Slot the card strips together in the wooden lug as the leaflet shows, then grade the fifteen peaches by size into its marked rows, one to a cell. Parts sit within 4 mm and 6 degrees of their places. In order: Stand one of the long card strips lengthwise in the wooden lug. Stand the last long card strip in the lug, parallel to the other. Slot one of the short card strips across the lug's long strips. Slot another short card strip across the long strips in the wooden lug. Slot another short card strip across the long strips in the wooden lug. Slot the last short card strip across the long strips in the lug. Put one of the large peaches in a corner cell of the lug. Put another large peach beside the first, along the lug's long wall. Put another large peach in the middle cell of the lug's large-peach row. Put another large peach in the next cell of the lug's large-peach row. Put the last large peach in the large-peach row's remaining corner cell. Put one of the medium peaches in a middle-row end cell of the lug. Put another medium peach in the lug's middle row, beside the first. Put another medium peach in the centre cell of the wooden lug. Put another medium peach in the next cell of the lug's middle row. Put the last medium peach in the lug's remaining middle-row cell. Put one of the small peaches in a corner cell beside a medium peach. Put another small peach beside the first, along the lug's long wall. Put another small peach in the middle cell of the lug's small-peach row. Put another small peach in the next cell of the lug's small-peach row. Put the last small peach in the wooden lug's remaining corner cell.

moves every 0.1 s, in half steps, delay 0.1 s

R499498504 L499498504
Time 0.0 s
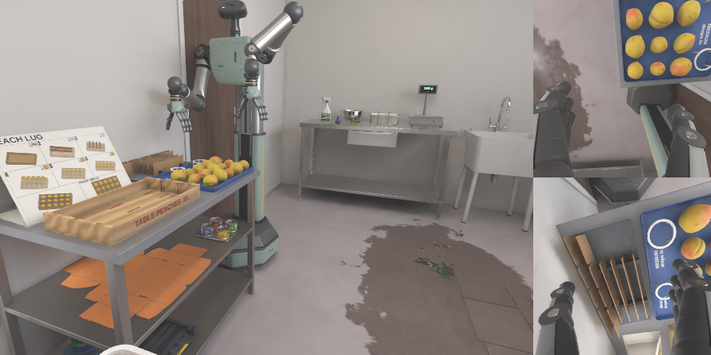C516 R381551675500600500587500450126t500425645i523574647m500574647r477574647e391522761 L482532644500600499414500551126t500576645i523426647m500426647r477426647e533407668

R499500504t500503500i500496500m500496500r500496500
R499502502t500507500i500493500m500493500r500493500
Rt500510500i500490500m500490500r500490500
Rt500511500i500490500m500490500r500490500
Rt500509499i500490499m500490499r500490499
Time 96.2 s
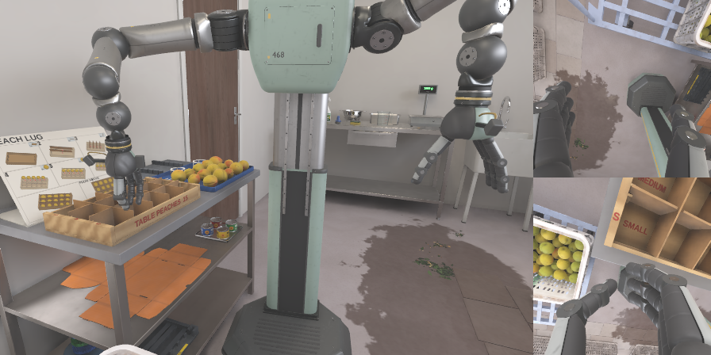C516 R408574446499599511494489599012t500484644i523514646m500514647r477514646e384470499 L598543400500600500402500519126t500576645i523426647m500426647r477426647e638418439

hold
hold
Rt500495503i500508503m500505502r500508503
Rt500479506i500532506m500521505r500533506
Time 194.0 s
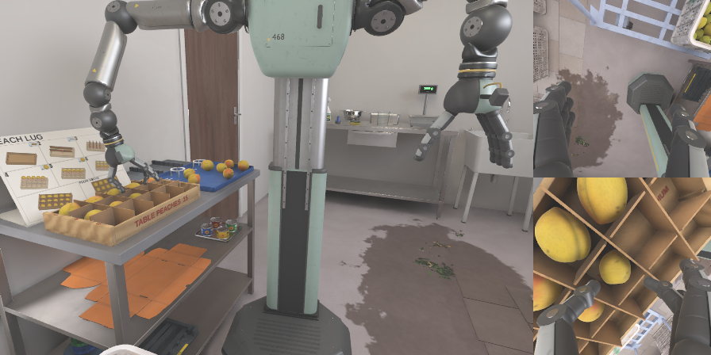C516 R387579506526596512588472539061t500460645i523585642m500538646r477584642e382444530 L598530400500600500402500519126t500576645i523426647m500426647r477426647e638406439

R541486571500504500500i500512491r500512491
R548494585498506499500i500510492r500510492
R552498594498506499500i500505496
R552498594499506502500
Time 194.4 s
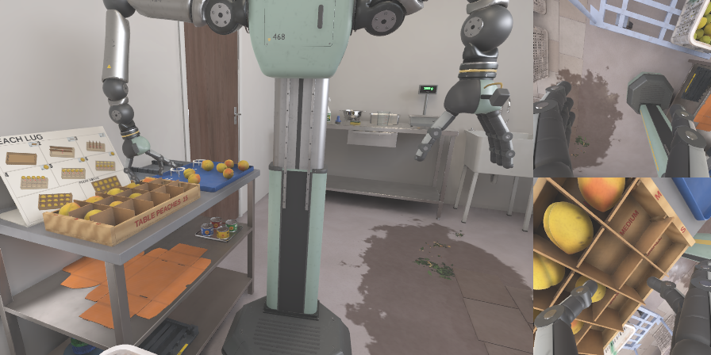C516 R398577525526596511589472535067t500457645i523597634m500542646r477600631e382431528 L598530400500600500402500519126t500576645i523426647m500426647r477426647e638406439

R554498595499506502500r500502498
R554498595500506500500i500504496
R554500593500504500500r500501499
R552500592499504502500
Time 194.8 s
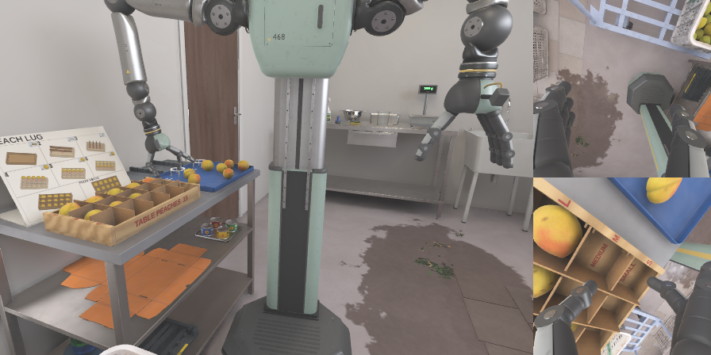C516 R410577545526596510591472531067t500457645i523600632m500542646r477602629e382432529 L598530400500600500402500519126t500576645i523426647m500426647r477426647e638406439

R552498592498506501500
R554498595498506499500i500502498
R554500595500506500500
R554500595499506502500
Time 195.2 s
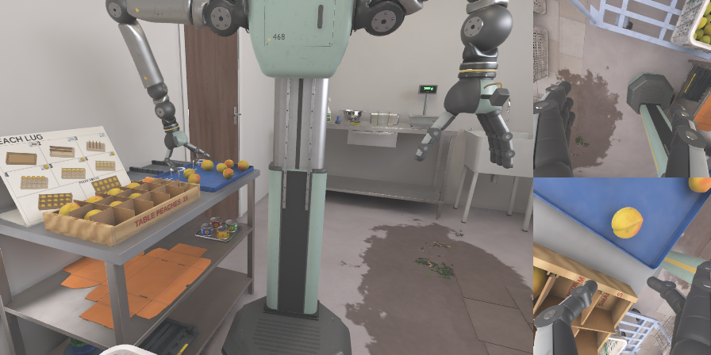C516 R421577565526596508592473527067t500457645i523598633m500542646r477603629e382439533 L598530400500600500402500519126t500576645i523426647m500426647r477426647e638406439

R554500595499504502500i500503498
R552498594499504502500i500505495
R554498595499506502500i500504496
R552500592499506502500i500503497
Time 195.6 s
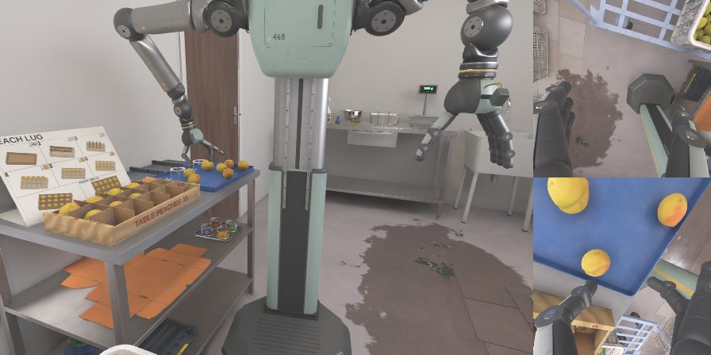C516 R433577586525597507594474523067t500457645i523601631m500542646r477603629e384451541 L598530400500600500402500519126t500576645i523426647m500426647r477426647e638406439

R554500595500506500500
R554500593500506500500
R553500590499504502500
R554498595499504502500
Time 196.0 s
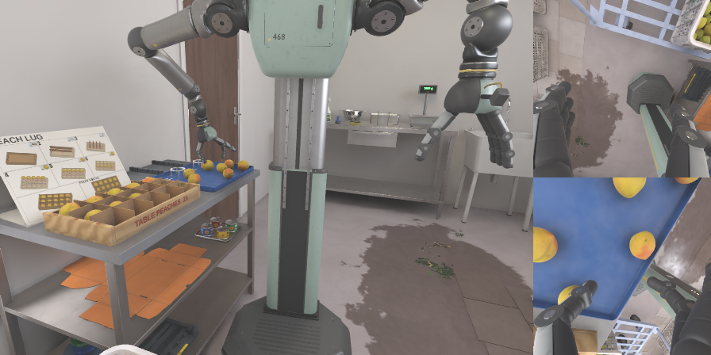C516 R445577606525597506595474519067t500457645i523602629m500542646r477603629e391463554 L598530400500600500402500519126t500576645i523426647m500426647r477426647e638406439

R554498595499506502500
R552500592499506502500
R552500592499506502500
R552500592499506502500
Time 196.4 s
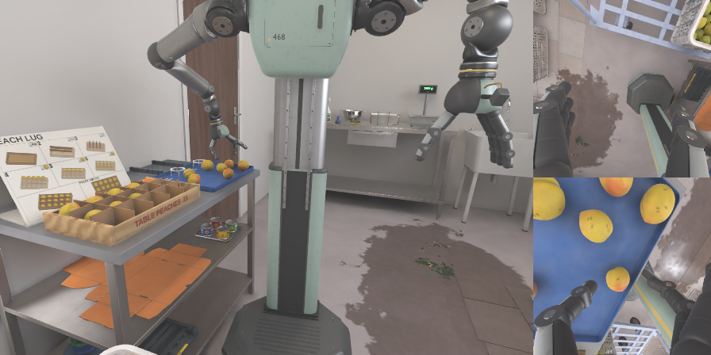C516 R455577624525597504596475516067t500457645i523602629m500542646r477603629e400470565 L598530400500600500402500519126t500576645i523426647m500426647r477426647e638406439

R552500594e578534566
R552500592500504500500e585532564
R548506579499506502500e586520560
R540510568501504502500
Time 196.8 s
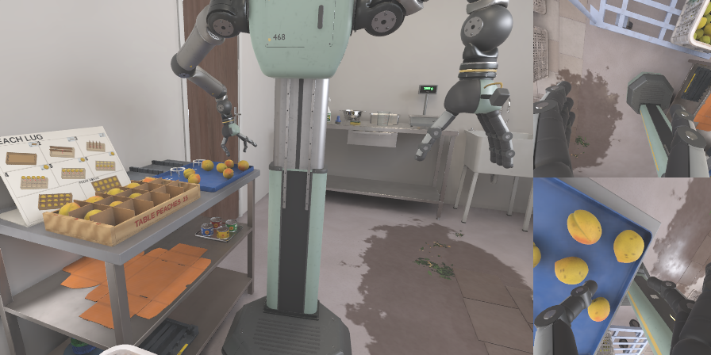C516 R467578646524597502596476511067t500457645i523602629m500542646r477603629e422477584 L598530400500600499402500519126t500576645i523426647m500426647r477426647e638406439

R524522543
R511530521502502501500
R502524507
R498510499
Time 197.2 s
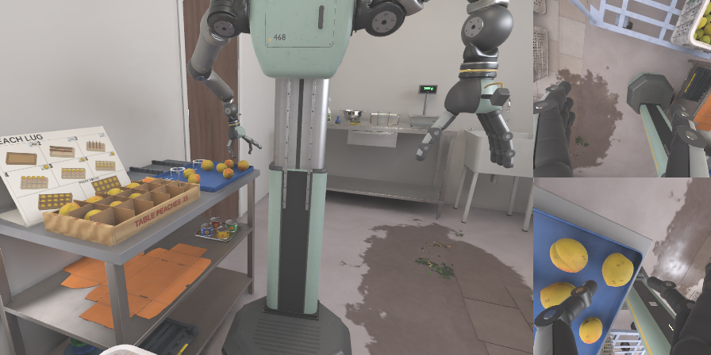C516 R471583653524597502597476510067t500457645i523602629m500542646r477603629e432479589 L599530401500600499402500519126t500576645i523426647m500426647r477426647e638406439

hold
R498500499
hold
R501508498
